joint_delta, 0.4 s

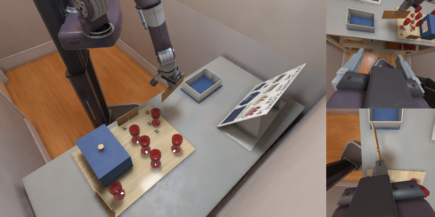R joints 37 17 69 76 47 23 -127, 365 -338 179, 20 21 -96, 71 -70 0, 2. L joints -10 13 40 129 -60 -44 7, 317 8 301, 22 -65 -73, -90 -43 11, 94. Torso joints 889. Base. Camera 226 -984 845, 9 61 -79, 99 -13 1

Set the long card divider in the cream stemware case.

R356633410418509487656499 L501500500500499499500500 B500500500
